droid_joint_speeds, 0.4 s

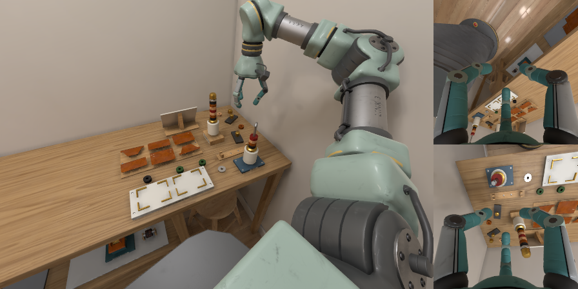R joints 133 65 -117 87 -120 129 114, 447 -468 285, 0 0 -100, 77 64 0, 55, tips 0 -35 146, 31 18 146, -31 18 146. L joints 113 62 -67 135 -107 144 85, 276 283 302, 0 0 -100, 50 87 0, 55, tips 0 36 146, 31 -18 146, -31 -17 146. Torso joints 365. Base. Head -39 42. Camera 89 -49 557, 58 -47 -67, -63 -78 0

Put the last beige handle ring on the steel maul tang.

[0.00, -0.02, 0.01, 0.01, 0.00, 0.00, 0.03, 0.61, 0.000, 0.000, 0.000, 0.000, 0.000, 0.000, 0.000, 0.000, 0.000, 0.00, 0.04, -0.02, -0.01, -0.02, 0.00, -0.06, 0.61, 0.000, 0.000, 0.000, 0.000, 0.000, 0.000, 0.000, 0.000, 0.000, 0.000, -0.004, -0.188, 0.468, 0.00, 0.00]
